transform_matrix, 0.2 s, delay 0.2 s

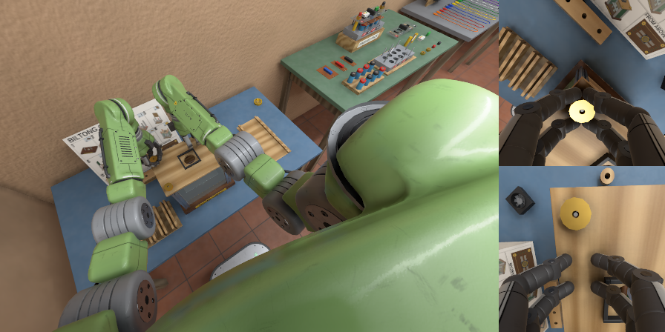R 612 -102 1013, 1 0 -100, -100 -2 -1, 20, tips 19 -18 147, 18 18 146, -18 18 146, -18 -18 146. L 614 60 1013, 1 0 -100, 67 -75 1, 0, tips 19 8 146, 18 -8 146, -18 -8 146, -18 8 146. Base. Camera 84 -36 1673, 39 -27 -88, -56 -83 0
right matrix: 0.016 -1.000 0.008 0.612 -1.000 -0.016 0.001 -0.102 -0.001 -0.008 -1.000 1.013; gripper: 0.020; thumb: 0.019 -0.018 0.147; index: 0.018 0.018 0.146; middle: -0.018 0.018 0.146; ring: -0.018 -0.018 0.146
left matrix: 0.745 0.667 0.008 0.614 0.667 -0.745 -0.001 0.060 0.005 0.006 -1.000 1.013; gripper: 0.000; thumb: 0.019 0.008 0.146; index: 0.018 -0.008 0.146; middle: -0.018 -0.008 0.146; ring: -0.018 0.008 0.146
base: 0.000 0.000 0.000

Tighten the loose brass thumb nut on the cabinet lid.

right matrix: 0.017 -1.000 -0.003 0.614 -1.000 -0.017 0.001 -0.102 -0.001 0.003 -1.000 1.015; gripper: 0.019; index: 0.018 0.017 0.147; middle: -0.018 0.017 0.147; ring: -0.018 -0.018 0.147
left matrix: 0.739 0.674 0.002 0.616 0.674 -0.739 0.001 0.060 0.002 0.001 -1.000 1.017; gripper: 0.001; thumb: 0.018 0.008 0.146; index: 0.018 -0.009 0.146; middle: -0.018 -0.009 0.146; ring: -0.018 0.008 0.147
